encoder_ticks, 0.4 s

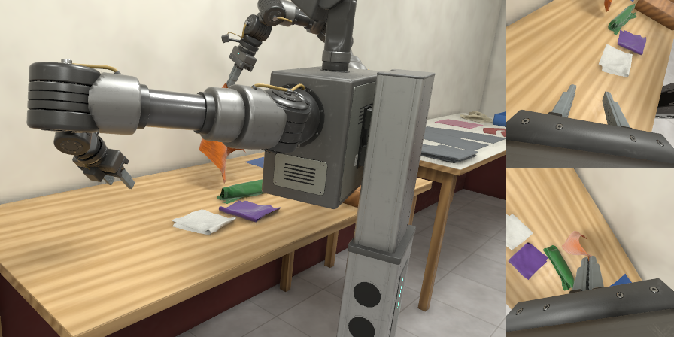R joints 143 51 -119 108 -75 21 -88, 532 -362 1169, 37 12 -92, 77 -60 23, 2. L joints 106 60 -116 114 -36 25 68, 489 236 972, 6 -70 -71, -99 -10 1, 50. Torso joints 702. Base. Camera -280 1061 1346, 42 -86 -28, -89 -46 7
3671,2634,697,3274,1200,2284,1043,2,3254,2736,732,3340,1641,2330,2822,50,702,0,0,2048

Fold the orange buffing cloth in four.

3704,2592,727,3266,1228,2327,1018,0,3221,2750,744,3299,1695,2407,2783,50,702,0,0,2048
